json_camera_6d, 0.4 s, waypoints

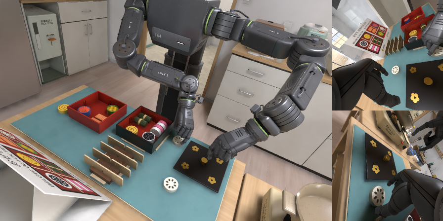R 56 100 761, -41 77 49, 27 61 -74, 37, tips 12 5 105, 12 74 106, 5 36 62, -8 34 56, -18 32 50. L 160 134 565, -17 79 59, 97 4 23, 37, tips 12 -5 105, 13 -73 106, 5 -36 62, -8 -34 55, -18 -33 50. Base. Camera 1281, 17 -79 -59
{"right": {"position": [0.056, 0.100, 0.761], "rotation": [0.873, 0.174, 0.455, 0.266, 0.612, -0.745], "gripper": 0.037, "thumb": [0.012, 0.005, 0.105], "index": [0.012, 0.074, 0.106], "middle": [0.005, 0.036, 0.062], "ring": [-0.008, 0.034, 0.056], "little": [-0.018, 0.032, 0.050]}, "left": {"position": [0.160, 0.134, 0.565], "rotation": [-0.155, -0.612, 0.776, 0.973, 0.040, 0.226], "gripper": 0.037, "thumb": [0.012, -0.005, 0.105], "index": [0.013, -0.073, 0.106], "middle": [0.005, -0.036, 0.062], "ring": [-0.008, -0.034, 0.055], "little": [-0.018, -0.033, 0.050]}, "base": [0.000, 0.000, 0.000]}

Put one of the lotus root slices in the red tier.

{"right": {"position": [0.052, 0.118, 0.774], "rotation": [0.872, 0.168, 0.459, 0.276, 0.606, -0.746], "gripper": 0.037, "thumb": [0.012, 0.006, 0.105], "index": [0.012, 0.074, 0.106], "middle": [0.005, 0.036, 0.062], "ring": [-0.008, 0.034, 0.056], "little": [-0.018, 0.033, 0.050]}, "left": {"position": [0.160, 0.134, 0.565], "rotation": [-0.155, -0.611, 0.776, 0.973, 0.040, 0.226], "gripper": 0.037, "thumb": [0.012, -0.005, 0.105], "index": [0.012, -0.072, 0.106], "middle": [0.005, -0.036, 0.062], "ring": [-0.008, -0.034, 0.055], "little": [-0.018, -0.033, 0.049]}, "base": [0.000, 0.000, 0.000]}
